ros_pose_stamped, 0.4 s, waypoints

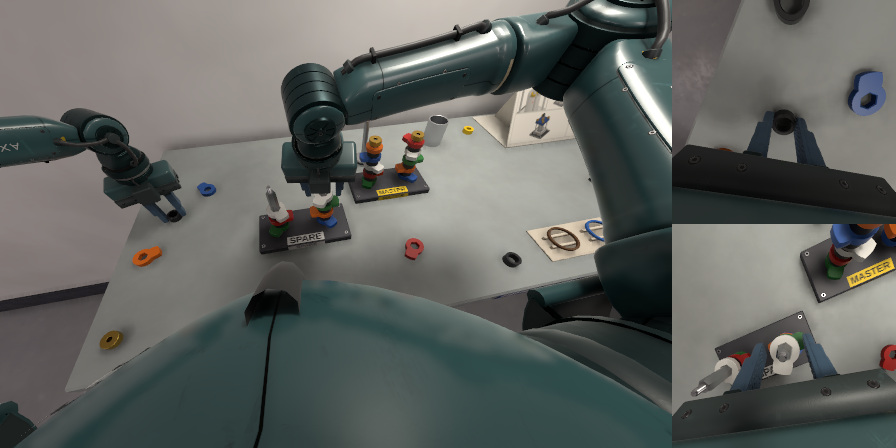R 420 -53 111, 34 -7 -94, -18 -98 0, 49. L 507 298 17, 1 0 -100, 34 -94 0, 28. Base. Head -11 53. Camera 102 -15 427, 58 -12 -80, -20 -98 0
right_pose: {position: {x: 0.4201, y: -0.0531, z: 0.1114}, orientation: {x: 0.981, y: -0.089, z: 0.174, w: 0.018}}
right_gripper: {position: 0.0486}
left_pose: {position: {x: 0.5073, y: 0.2981, z: 0.0170}, orientation: {x: -0.985, y: -0.175, z: -0.004, w: 0.000}}
left_gripper: {position: 0.0279}
base: {forward: 0.0000, left: 0.0000, turn_left: 0.000}
head: {pan: -0.199, tilt: 0.932}

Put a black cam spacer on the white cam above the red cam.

right_pose: {position: {x: 0.4149, y: -0.0646, z: 0.1820}, orientation: {x: 0.941, y: -0.289, z: 0.167, w: 0.053}}
right_gripper: {position: 0.0491}
left_pose: {position: {x: 0.4933, y: 0.2577, z: 0.0768}, orientation: {x: -0.985, y: -0.175, z: -0.005, w: 0.000}}
left_gripper: {position: 0.0000}
base: {forward: -0.0002, left: -0.0001, turn_left: 0.000}
head: {pan: -0.201, tilt: 0.929}
